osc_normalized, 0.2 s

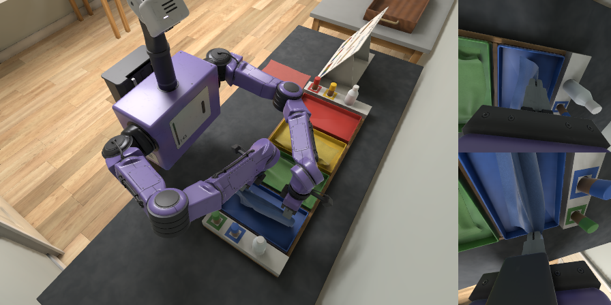R 368 -50 918, -24 -20 -95, 4 -98 19, 2. L 554 -53 919, -1 -21 -98, -1 -98 21, 2. Base. Camera 600 -436 1800, -33 45 -83, 83 56 -3

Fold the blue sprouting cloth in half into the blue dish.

[0.001, -0.040, -0.046, 0.000, 0.000, 0.000, 1.00, 0.000, -0.045, -0.046, 0.000, 0.000, 0.000, 1.00, 0.000, 0.000, 0.000]
